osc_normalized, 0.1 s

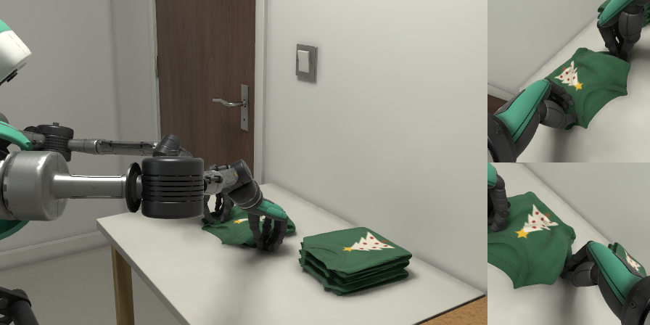R 651 -130 16, 1 6 -100, 99 10 2, 0, tips 15 39 125, 22 52 126, 3 50 125, -13 47 122, -28 49 109. L 624 42 19, 5 -8 -100, -98 19 -6, 14, tips 15 -32 125, 21 -60 126, 4 -62 125, -12 -62 121, -28 -62 110. Base. Camera -24 -1119 593, 51 81 -30, 85 -53 1

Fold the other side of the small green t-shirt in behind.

[0.000, 0.000, 0.000, 0.000, 0.000, 0.000, 1.00, 0.000, 0.000, 0.000, 0.000, 0.000, 0.000, 0.000, 0.000, 0.000, 0.000, 0.000, 0.000, 0.000, 0.000, 0.000, 0.000, 0.000, 0.000, 0.000, 0.000, 0.000, 0.92, 0.000, -0.014, -0.002, 0.000, 0.013, -0.002, 0.000, 0.008, -0.003, 0.000, 0.008, 0.000, 0.000, 0.013, 0.000, 0.000, 0.000, 0.000]
